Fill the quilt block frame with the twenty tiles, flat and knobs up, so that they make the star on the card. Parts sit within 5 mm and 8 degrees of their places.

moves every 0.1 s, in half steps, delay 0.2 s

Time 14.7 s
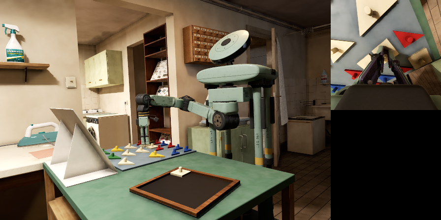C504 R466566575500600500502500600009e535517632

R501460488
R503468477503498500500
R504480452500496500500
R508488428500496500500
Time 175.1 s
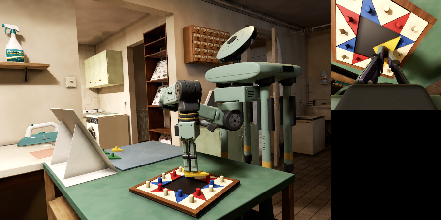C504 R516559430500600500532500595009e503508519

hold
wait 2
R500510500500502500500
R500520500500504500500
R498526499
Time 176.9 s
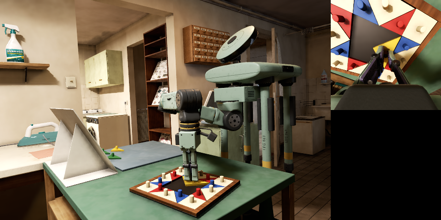C504 R516567431500600500534500594013e502511520

hold
hold
R500490500
R500474500
R496464505
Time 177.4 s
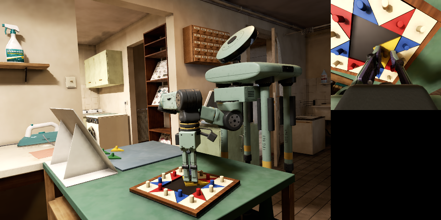C504 R516566431500600500534500594024e502511520

R490466511500502500500
R474476524500506500500
R457484542500510500500
R439490561500510500500
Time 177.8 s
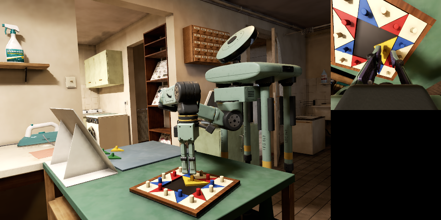C504 R515560432500600500535500594024e503508521

R425496577500508500500
R412500589500508500500
R410500593501510498500
R412500589501510498500
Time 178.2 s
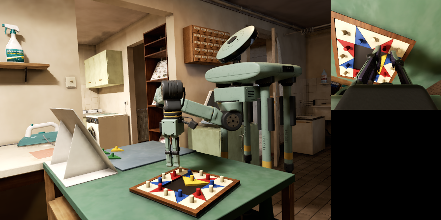C504 R498558449500600499542501591024e498507539

R411500591502508501500
R408500592502508501500e502500575
R411500591502510501500
R408500592500510500500
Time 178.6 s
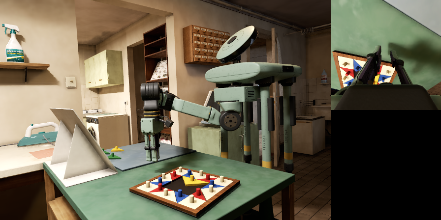C504 R482558466500600499547500588024e497508553

R409500590500508500500
R410500588502508501500
R414500588502510501500
R411500591502510501500
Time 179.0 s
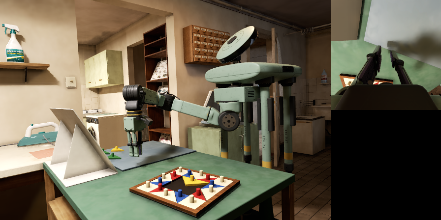C504 R461558487501600499554500584024e498510569

R412500589499508502500
R413502585499508502500
R418506583502510501500
R435510568502508501500
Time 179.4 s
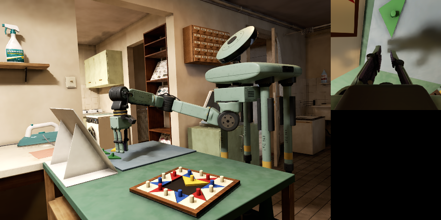C504 R444558504501600499558500581024e499512574

R450512550501508503500
R470510529
R488506510
R497502501
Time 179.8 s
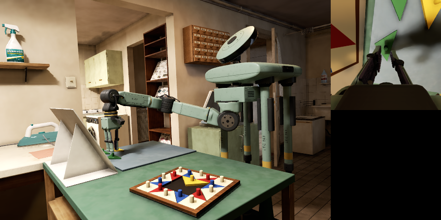C504 R431560518500600499563500577024e499514576

R501500498500500500500
hold
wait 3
R500514500
R503526499
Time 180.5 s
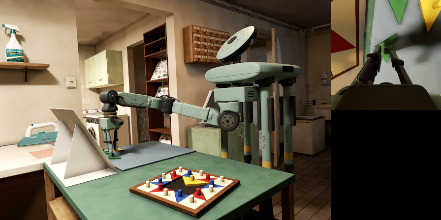C504 R431560518500600500563500577024e499514576

R503530499
R500522500
hold
R500504500
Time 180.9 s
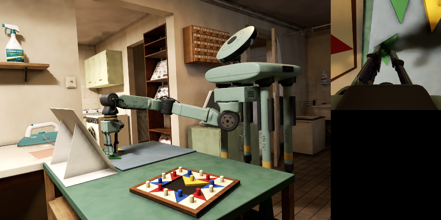C504 R431564518500600500563500577024e499516577

hold
hold
R500500500500500500476
hold
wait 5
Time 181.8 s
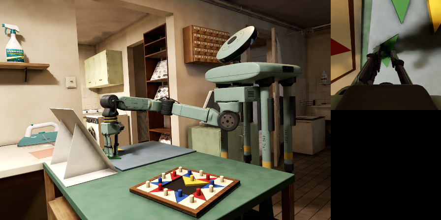C504 R431566518500600500563500577024e498517577

hold
hold
hold
hold
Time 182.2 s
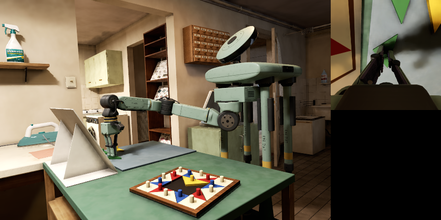C504 R431566518500600500563500577010e498517577

hold
R500496500
R500480500
R501464498
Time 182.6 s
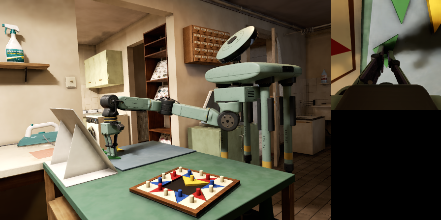C504 R431566518500600500563500577009e498517577

R507460492500494500500
R515468482500484500500
R531480462500472500500
R547488441500462500500
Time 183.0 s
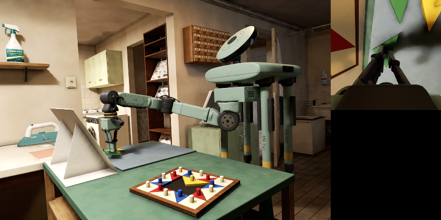C504 R432560517500600499562500578008e499514576

R567494418500452500500
R578496405501444498500
R582498398501442498500
R585500397501442498500
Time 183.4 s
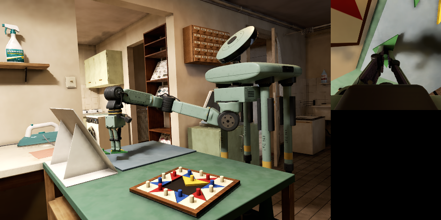C504 R441557506500600499539501592008e499512574

R585502397500442500500
R582500398498444499500
R586500395498442499500
R586500395500442500500
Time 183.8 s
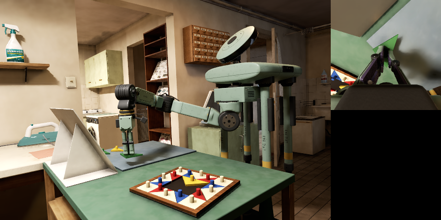C504 R461557481500600501492499600008e496512561

R582500398500444500500
R582500398498444499500
R585500397498442499500
R582500400500444500500
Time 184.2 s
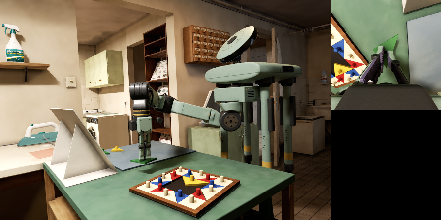C504 R476557462500600501457499590008e496513548

R578502405500448500500
R570508413498452499500
R555510433498464499500
R538510454498476499500
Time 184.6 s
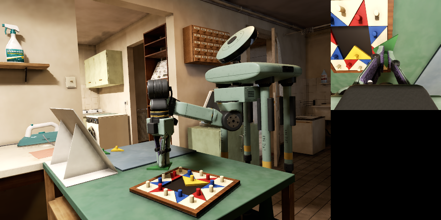C504 R494557440500600501424499565008e498513528

R520508475500486500500
hold
R500500500
hold
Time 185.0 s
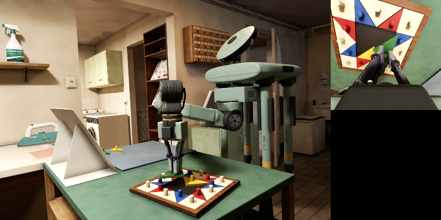C504 R503559429500600501412500548008e502515518

hold
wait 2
R500510500
R500520500
R500526500
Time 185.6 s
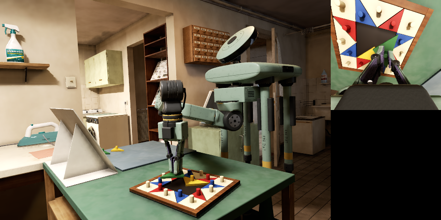C504 R503559429500600501412500548008e502515518

R500524500497500501500
R500520500
R500516500
R501512503
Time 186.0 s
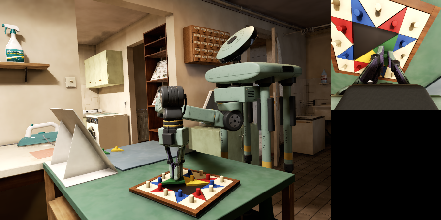C504 R503564429500600500412500548008e501517519

R500508504
R501504503
hold
hold
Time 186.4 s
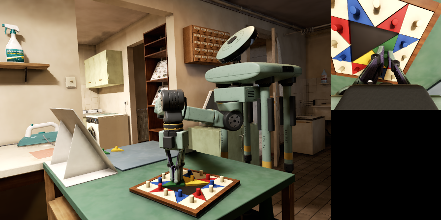C504 R503566430500600499412500548008e500519520

R500500500
R500500500500500500515
hold
hold
hold
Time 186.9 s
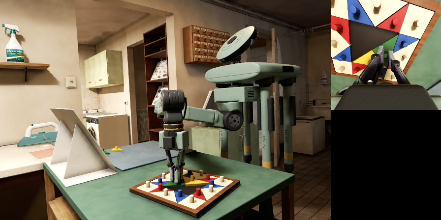C504 R503567430500600500412500548009e500519520

hold
hold
R500496500
R500482500
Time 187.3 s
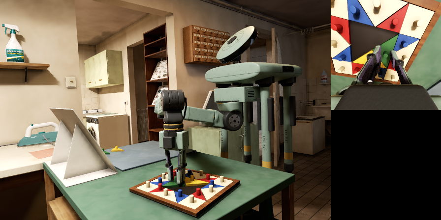C504 R503567430500600500412500548024e500519519

R499468502
R495464509500506500500
R485470518500516500500
R470480536500522500500
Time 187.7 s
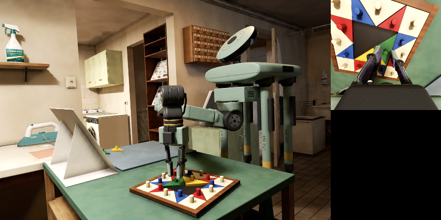C504 R503561431500600500413500549024e500516520

R456488554500524500500
R438494575500526500500
R426498590501528498500
R422500595501528498500
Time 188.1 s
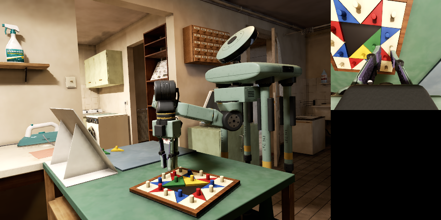C504 R496558439499600500421500561024e499514526

R422500595502526501500
R422500595502526501500
R422500597500526500500
R422500597500526500500
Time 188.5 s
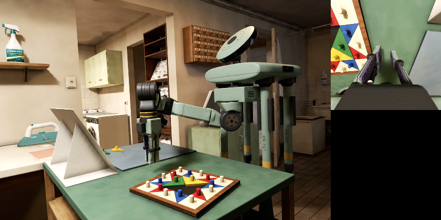C504 R477558462500600500437500578024e495515549

R422500595502526501500
R420500596502528501500
R422500595500526500500
R422500597500528500500
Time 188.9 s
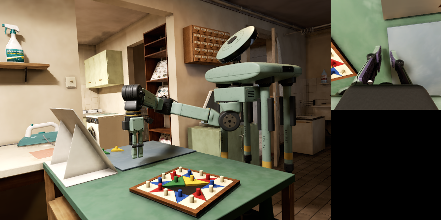C504 R463558480500600500451500587024e495515561

R424500596502526501500
R422500595502526501500
R420500596502528501500
R420500596500528500500
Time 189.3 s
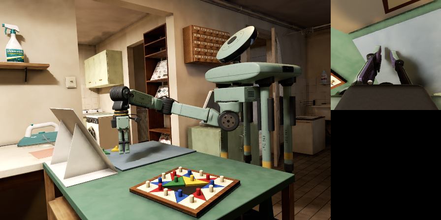C504 R444558503500600500472500596024e498516574

R422500597500526500500
R422500597502526501500
R422502595501526503500
R428504586501526503500
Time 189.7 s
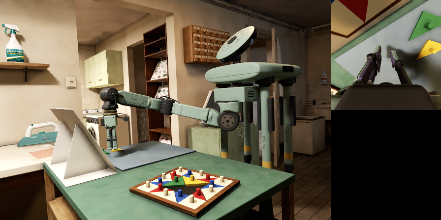C504 R427558524501600500492500600024e498517576

R434506580501526503500
R450510560502522501500
R466512541502518501500
R480508520501512503500
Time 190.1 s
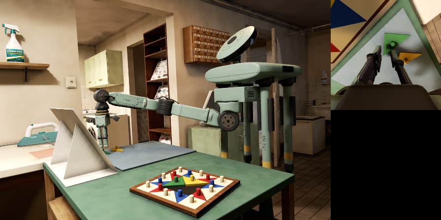C504 R415559540500600500508500600024e497517573

hold
hold
hold
R500500500
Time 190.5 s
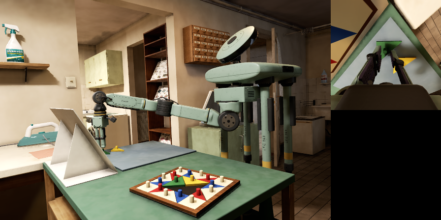C504 R411560544500600500515500599024e496518569

hold
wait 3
R501514498
R501528496
R501530498
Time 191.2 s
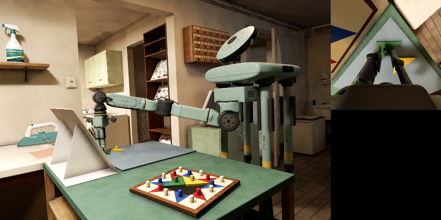C504 R411560544500600500515500599024e496518570

R501522498
hold
R500504500
hold
